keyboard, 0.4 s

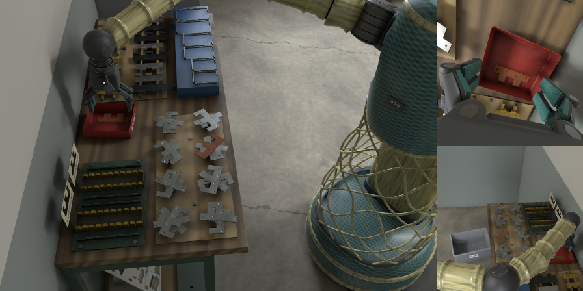R -351 963 1043, -2 100 -2, -100 -3 -7, 106. Camera 1038, -1 74 67, 100 1 0

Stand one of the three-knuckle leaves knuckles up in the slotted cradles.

> d53 r22 s91 i4 q16 j3
